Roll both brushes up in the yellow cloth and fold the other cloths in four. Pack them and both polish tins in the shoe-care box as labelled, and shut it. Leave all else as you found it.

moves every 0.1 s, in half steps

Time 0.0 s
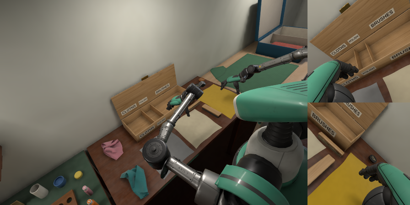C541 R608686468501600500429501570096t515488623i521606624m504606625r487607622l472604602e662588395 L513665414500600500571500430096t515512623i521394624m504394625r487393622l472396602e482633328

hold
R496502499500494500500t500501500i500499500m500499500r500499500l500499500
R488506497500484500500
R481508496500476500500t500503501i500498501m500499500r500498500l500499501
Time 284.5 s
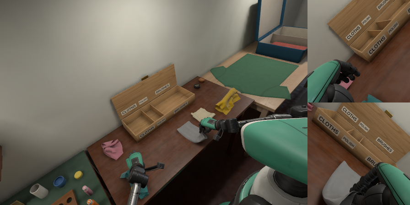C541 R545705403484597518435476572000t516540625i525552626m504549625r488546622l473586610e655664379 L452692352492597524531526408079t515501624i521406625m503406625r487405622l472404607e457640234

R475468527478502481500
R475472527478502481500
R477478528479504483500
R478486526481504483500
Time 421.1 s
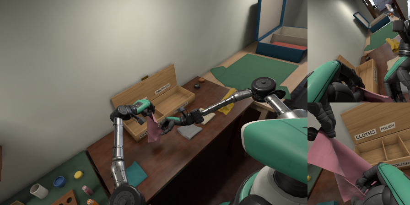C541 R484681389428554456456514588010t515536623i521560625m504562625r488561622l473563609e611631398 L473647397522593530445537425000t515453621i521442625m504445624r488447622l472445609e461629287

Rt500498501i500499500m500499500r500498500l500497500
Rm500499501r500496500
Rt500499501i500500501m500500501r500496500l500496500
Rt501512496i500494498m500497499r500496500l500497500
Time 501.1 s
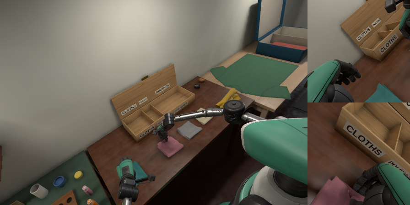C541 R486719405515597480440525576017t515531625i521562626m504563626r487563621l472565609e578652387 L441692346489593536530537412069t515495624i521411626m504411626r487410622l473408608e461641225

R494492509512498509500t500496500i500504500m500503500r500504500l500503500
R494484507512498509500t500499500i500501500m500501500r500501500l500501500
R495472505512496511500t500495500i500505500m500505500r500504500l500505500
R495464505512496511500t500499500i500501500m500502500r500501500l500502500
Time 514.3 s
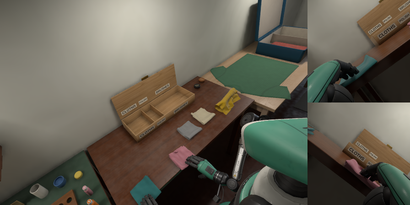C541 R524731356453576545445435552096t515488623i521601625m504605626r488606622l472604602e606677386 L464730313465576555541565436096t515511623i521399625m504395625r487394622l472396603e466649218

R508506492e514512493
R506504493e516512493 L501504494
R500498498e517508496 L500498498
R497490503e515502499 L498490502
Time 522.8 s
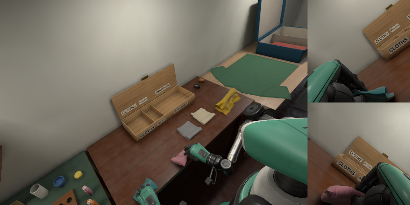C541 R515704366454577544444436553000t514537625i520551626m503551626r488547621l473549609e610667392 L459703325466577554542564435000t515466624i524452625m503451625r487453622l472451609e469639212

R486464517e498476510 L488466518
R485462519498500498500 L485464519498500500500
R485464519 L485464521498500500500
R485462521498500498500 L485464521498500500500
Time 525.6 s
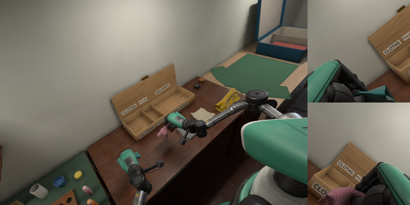C541 R493675396457581540441441556000t514537625i520551626m503551626r488547621l473549609e607648397 L442674352469581550544559432000t515466624i524452625m503451625r487453622l472451609e460642227

hold
hold
hold
hold
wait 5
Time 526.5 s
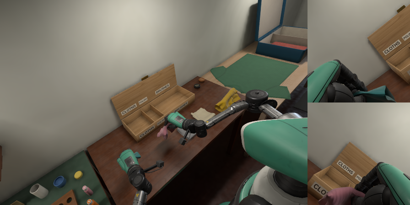C541 R493675396457581540441441556000t514537625i520551626m503551626r488547621l473549609e607648397 L442674352469581550544559432000t515466624i524452625m503451625r487453622l472451609e460642227

hold
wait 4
R491502502497500497500
R484504507495502495500
R475506511494502492500
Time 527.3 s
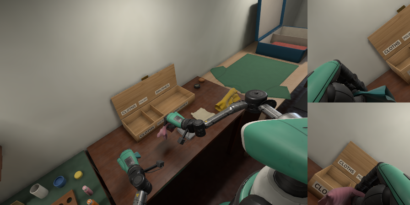C541 R492675397459582539441443557000t514536625i520551626m503551626r488547621l473549609e606648397 L442674352469581550544559432000t515466624i524452625m503451625r487453622l472451609e460642227

R471506512492502492500e468488497
R468506513490504490500
R468508513490504490500
R464510514488504489500
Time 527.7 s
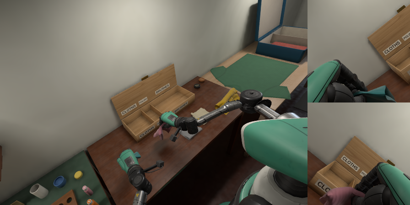C541 R485678399466587535438451562000t514536625i520551626m503551626r488547621l473549609e599646396 L442674352469581550544559432000t515466624i524452625m503451625r487453622l472451609e460641227

R462510516488504489500
R462508516488504489500
R463510516488502489500
R463510516488502489500
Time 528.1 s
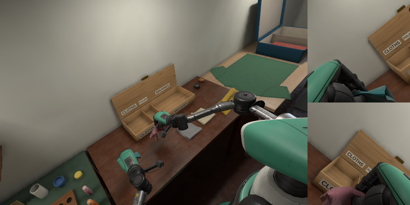C541 R479680402473592528437461567000t514537625i520551626m503551626r488547621l473549609e590645394 L442674352469581550544559432000t515466624i524452625m503451625r487453622l472451609e460642227

R466510515490504490500
R468508513490504491500
R471508512492504492500
R475508513491502494500
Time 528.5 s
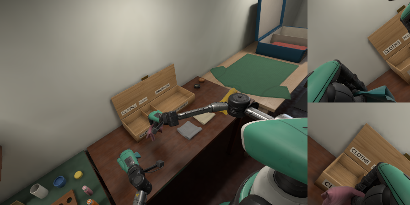C541 R472682405480596521436471571000t514537625i520551626m503551626r488547621l473549609e582645390 L442674352469581550544559432000t515466624i524452625m503451625r487453622l472451609e460642227

R479506510493502494500e472490487
R488502506
hold
hold
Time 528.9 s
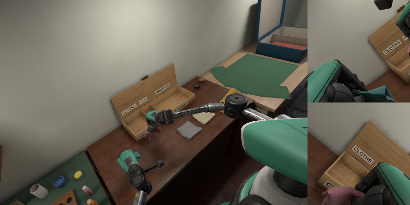C541 R469683406484597518436476573000t514537625i520551626m503551626r488547621l473549609e578643388 L442674352469581550544559432000t515466624i524452625m503451625r487453622l472451609e460642227

hold
hold
R500500500
hold
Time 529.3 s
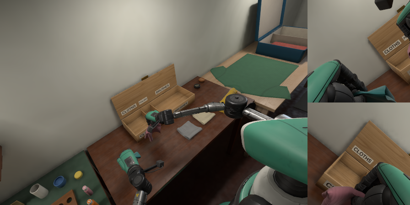C541 R469683406484597518436476573000t514537625i520551626m503551626r488547621l473549609e578643389 L442674352469581550544559432000t515466624i524452625m503451625r487453622l472451609e460642227

R502500498 B501500500
R505498495 B503500500
R507500495 B504500500
R507500495 B505501500
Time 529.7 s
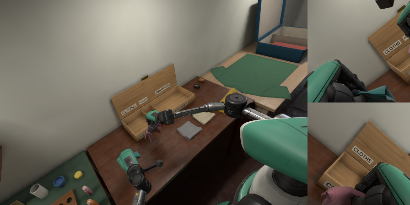C541 R469683406484597518436476573000t514537625i520551626m503551626r488547621l473549609e578644390 L441674353469581550544559432000t515466624i524452625m503451625r487453622l472451609e459642228

R510500494 B506501500
R511498488 B507502500
R513500487 B508502500
R515500487 B509502500
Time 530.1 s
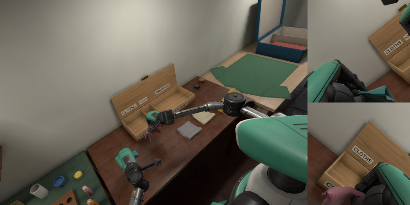C541 R469683406484597518436476573000t514537625i520551626m503551626r488547621l473549609e578644392 L439674355469581550544559432000t515466624i524452625m503451625r487453622l472451609e457642229

R515500487 B511502500
R518500486 B512502500
R518500484 B513502500
R520500484 B513502500
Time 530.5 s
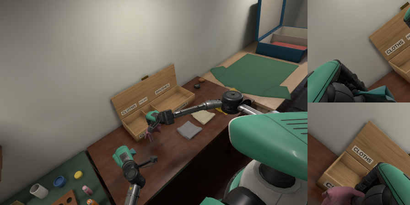C541 R469683406484597518436476573000t514537625i520551626m503551626r488547621l473549609e577644397 L435674358469581550544559432000t515466624i524452625m503451625r487453622l472451609e454642233

R522500483 B514503500
R523500481 B514503500
R523500479 B515503501
R523500479e517494508 B516503501
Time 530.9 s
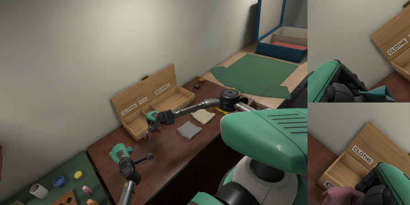C541 R469683406484597518436475572000t514537625i520551626m503551626r488547621l473549609e576645402 L430674362469581550544559432000t515466624i524452625m503451625r487453622l472451609e449642236

R526498477 B517503500
R525500479 B517503500
R526500477 B517503500
R528500478 B518504500
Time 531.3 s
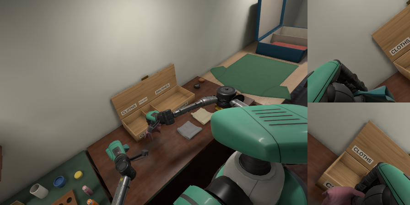C541 R469683407484597518436476573000t514537625i520551626m503551626r488547621l473549609e574645408 L425674367469581550544559432000t515466624i524452625m503451625r487453622l472451609e444642241

R528498476 B518504500
R528500478 B518504500
R526500477 B518503500
R528500476 B518503500
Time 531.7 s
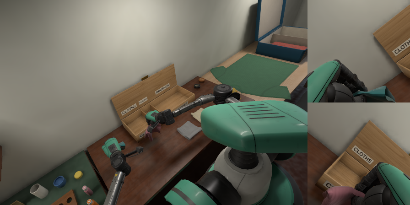C541 R468683407484597518436476573000t514537625i520551626m503551626r488547621l473549609e572645414 L420674371469581550544559432000t515466624i524452625m503451625r487453622l472451609e438642246

R528500476 B517503501
R528500478e514494503 B517504500
R526498477 B517504500
R525498479 B517503500
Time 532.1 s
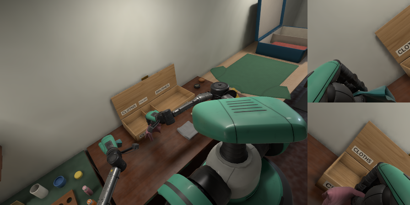C541 R468683407484597518436475572000t514537625i520551626m503551626r488547621l473549609e569645419 L414674376469581550544559432000t515466624i524452625m503451625r487453622l472451609e433641250

R525502479 B516503501
R525500479 B516503500
R523498481 B515503500
R521498480 B515502500
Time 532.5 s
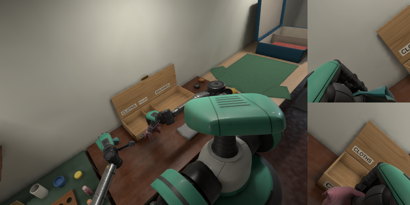C541 R468683407484597518436476572000t514537625i520551626m503551626r488547621l473549609e566646424 L409674380469581550544559432000t515466624i524452625m503451625r487453622l472451609e428642255

R520500482 B514503500
R520500482 B513503500
R518500484 B511502500
R518498486 B510502500
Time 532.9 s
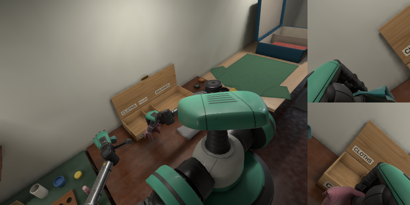C541 R468683407484597518435476572000t514537625i520551626m503551626r488547621l473549609e564646428 L405674384469581550544559432000t515466624i524452625m503451625r487453622l472451609e424641258

R517498488e502494500 B510502500
R515500489 B509502500
R510500490 B508501501
R510500492 B507501500
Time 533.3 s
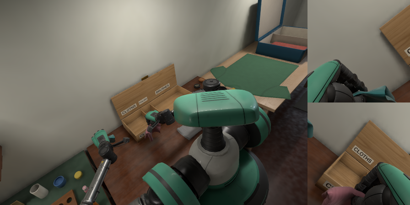C541 R468683407484597518435476572000t514537625i520551626m503551626r488547621l473549609e562646431 L402674386469581550544559432000t515466624i524452625m503451625r487453622l472451609e421642260

R510498492 B506501500
R508498494 B504501500
R505500495 B503501500
hold
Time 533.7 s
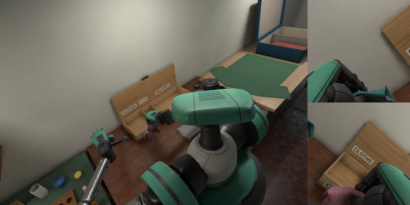C541 R468683407484597518435476572000t514537625i520551626m503551626r488547621l473549609e561646432 L401674387469581550544559432000t515466624i524452625m503451625r487453622l472451609e419642262

hold
hold
hold
hold
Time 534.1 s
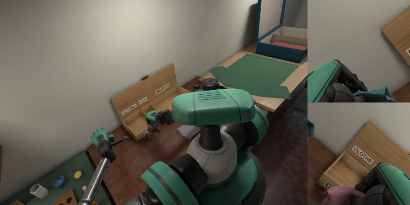C541 R468683407484597518435476572000t514537625i520551626m503551626r488547621l473549609e561646432 L401674387469581550544559432000t515466624i524452625m503451625r487453622l472451609e419642262

hold
hold
hold
hold
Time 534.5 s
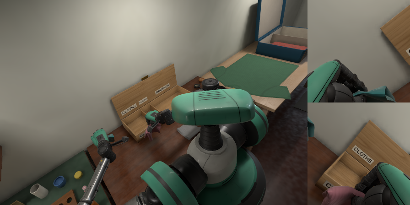C541 R468683407484597518435476572000t514537625i520551626m503551626r488547621l473549609e561646432 L401674387469581550544559432000t515466624i524452625m503451625r487453622l472451609e419642262

hold
hold
hold
hold
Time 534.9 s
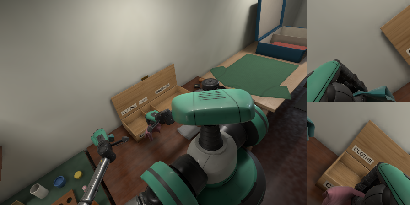C541 R468683407484597518435476572000t514537625i520551626m503551626r488547621l473549609e561646432 L401674387469581550544559432000t515466624i524452625m503451625r487453622l472451609e419642262

hold
hold
hold
hold
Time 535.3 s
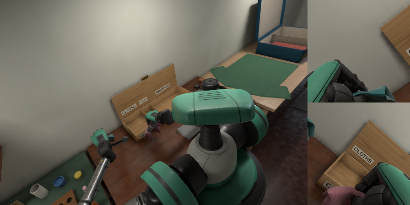C541 R468683407484597518435476572000t514537625i520551626m503551626r488547621l473549609e561646432 L401674387469581550544559432000t515466624i524452625m503451625r487453622l472451609e419642262

hold
hold
hold
hold
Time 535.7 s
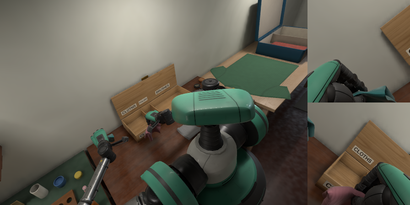C541 R468683407484597518435476572000t514537625i520551626m503551626r488547621l473549609e561646432 L401674387469581550544559432000t515466624i524452625m503451625r487453622l472451609e419642262

hold
hold
hold
hold
R497504505498500500500
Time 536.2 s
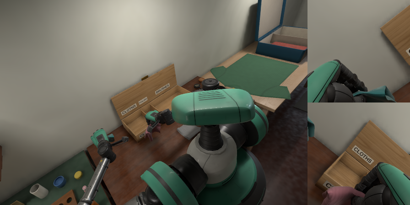C541 R468683407484597518435476572000t514537625i520551626m503551626r488547621l473549609e561646432 L401674387469581550544559432000t515466624i524452625m503451625r487453622l472451609e419642262

R491510510497502497500
R486516515497504497500
R484520517495504495500
R483524521493504494500
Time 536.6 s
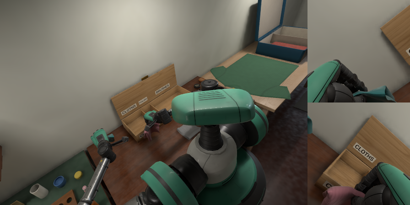C541 R465687410487598515436480575000t514537625i520551626m503551626r488547621l473549609e559647432 L401674387469581550544559432000t515466624i524452625m503451625r487453622l472451609e419642262

R482524525493504494500
R482522525495504497500
R481520522493504496500
R481518520493504494500
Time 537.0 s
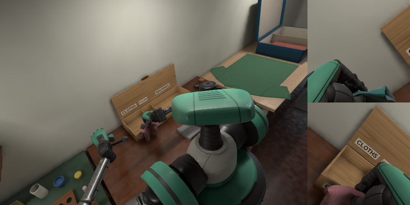C541 R462692415491599510438486577000t514537625i520551626m503551626r488547621l473549609e558649431 L401674387469581550544559432000t515466624i524452625m503451625r487453622l472451609e419642262

R483518523493504494500
R483516523495504495500
R483516523493504496500e488498497
R483514523493504496500
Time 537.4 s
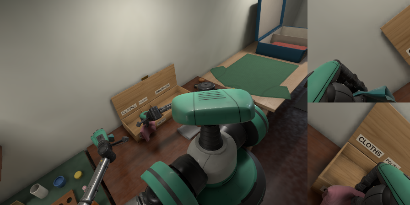C541 R458695419495600507439492579000t514537625i520551626m503551626r488547621l473549609e555650430 L401674387469581550544559432000t515466624i524452625m503451625r487453622l472451609e419642262

R484514523493504496500
R483514521495504495500
R483514521495504495500
R483512521493504496500
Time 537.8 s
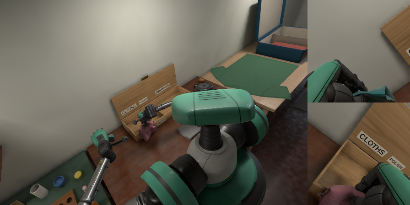C541 R455699424499600502442498581000t514537625i520551626m503551626r488547621l473549609e552650429 L401674387469581550544559432000t515466624i524452625m503451625r487453622l472451609e419642262

R485512521493502496500
R485512521493502496500
R484514523493502494500
R483512523493502494500
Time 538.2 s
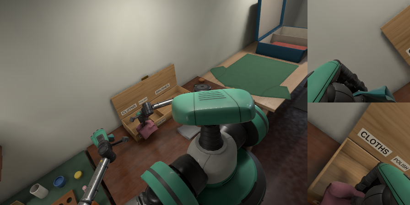C541 R452702428503600496443505582000t515537625i520552626m503551626r488547621l473549609e549651428 L401674387469581550544559432000t515466624i524452625m503451625r487453622l472451609e419642262

R483512521493502496500t503525490
R485510519495502497500
R488510518495502497500
R489508514495502497500
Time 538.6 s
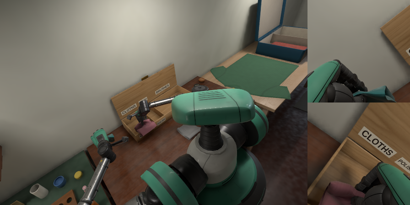C541 R449704431506599491445510583000t515537625i520551626m503551626r488547621l473549609e545652427 L401674387469581550544559432000t515466624i524452625m503451625r487453622l472451609e419642262

R491506510
R494502507
R499500504500500500500
R500500500
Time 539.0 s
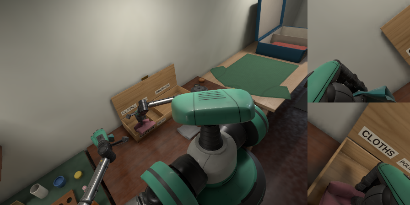C541 R448704433506599490445512583000t515537625i520551626m503551626r488547621l473549609e544652426 L401674387469581550544559432000t515466624i524452625m503451625r487453622l472451609e419642262

hold
hold
hold
hold
R500498500
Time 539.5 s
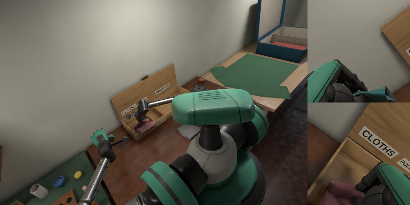C541 R448705432506599490445512583000t515537625i520551626m503551626r488547621l473549609e544652426 L401674387469581550544559432000t515466624i524452625m503451625r487453622l472451609e419642262

hold
hold
R498502502498498498500
R493506503497496497500
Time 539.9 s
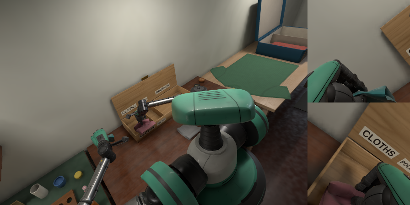C541 R447705433507599490444513582000t515537625i520551626m503551626r488547621l473549609e544652426 L401674387469581550544559432000t515466624i524452625m503451625r487453622l472451609e419642262

R490508506495496497500
R490510510495494497500
R487512511495494497500
R487514511497492497500
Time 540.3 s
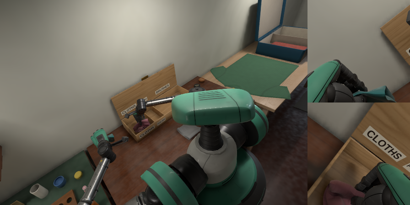C541 R445707434510599486442517580000t515537625i520551626m503551626r488547621l473549609e541652425 L401674387469581550544559432000t515466624i524452625m503451625r487453622l472451609e419642262

R486514509495492497500
R487514511495492497500
R488514509495492497500
R490514510497492497500e483496492
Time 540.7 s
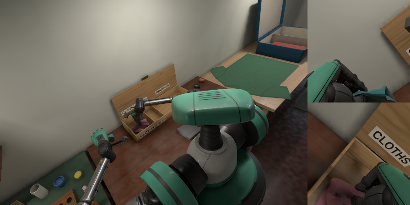C541 R442710436514598483437522575000t515537625i520551626m503551626r488547621l473549609e537653422 L401674387469581550544559432000t515466624i524452625m503451625r487453622l472451609e419642262

R490512510497492497500
R491510510498494498500
R491512510498494498500
R492512508498492498500
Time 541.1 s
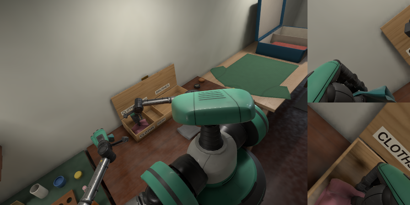C541 R441713438516597482435524572000t515537625i520551626m503551626r488547621l473549609e534653421 L401674387469581550544559432000t515466624i524452625m503451625r487453622l472451609e419642262

R491512510497492497500
R492512508497492497500
R492512508498492498500
R494510507498494498500
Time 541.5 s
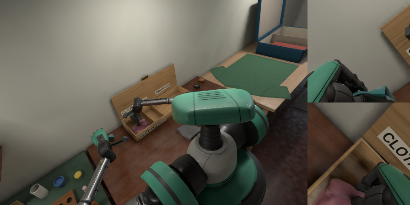C541 R439716440520596481431527567000t515537625i520551626m503551626r488547621l473549609e531653418 L401674387469581550544559432000t515466624i524452625m503451625r487453622l472451609e419642262

R494510507498494500500
R494510507498494500500
R494508507500494498500
R497506505500496498500
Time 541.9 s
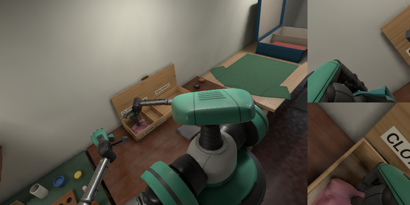C541 R438717441521596481429529564000t515537625i520551626m503551626r488547621l473549609e528654416 L401674387469581550544559432000t515466624i524452625m503451625r487453622l472451609e419642262

hold
hold
hold
hold
R500500500500494500500
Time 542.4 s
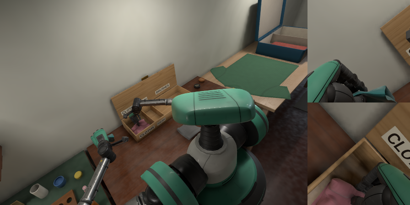C541 R438718442522596481428529563000t515537625i520551626m503551626r488547621l473549609e527654415 L401674387469581550544559432000t515466624i524452625m503451625r487453622l472451609e419642262

R498500500502488502500
R498500498502482502500
R500498498502478502500
R499498496503476505500
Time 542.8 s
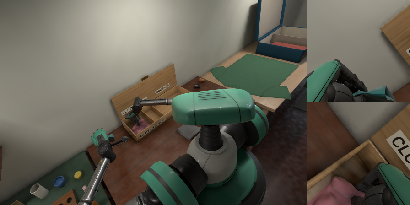C541 R438718441522596485420527553000t515537625i520552626m503551626r488547621l473549609e528654416 L401674387469581550544559432000t515466624i524452625m503451625r487453622l472451609e419642262

R499498496503474505500
R500500498503474505500
R500500498501474504500
R500500498501476504500
